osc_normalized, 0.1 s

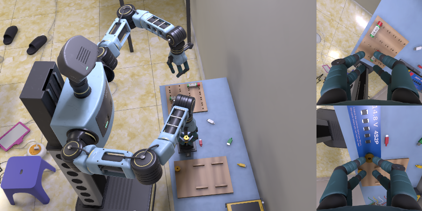R 443 -22 111, 0 -8 -100, 100 9 0, 13, tips 18 -15 131, 19 14 131, -19 15 131, -19 -15 131. L 385 324 151, 0 -1 -100, 70 -71 1, 17, tips 19 17 131, 19 -17 131, -19 -17 130, -19 17 131. Base. Camera 531 -813 1411, -14 59 -80, 99 11 -9

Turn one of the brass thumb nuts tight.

[0.003, 0.001, -0.008, 0.000, 0.001, 0.032, 0.76, 0.000, 0.000, 0.000, 0.000, 0.000, 0.000, 0.000, 0.000, 0.000, 0.000, 0.000, 0.000, 0.000, 0.000, 0.000, 0.000, 0.000, 0.000, 0.69, 0.000, 0.000, 0.000, 0.000, 0.000, 0.000, 0.000, 0.000, 0.000, 0.000, 0.000, 0.000, 0.000, 0.000, 0.000]
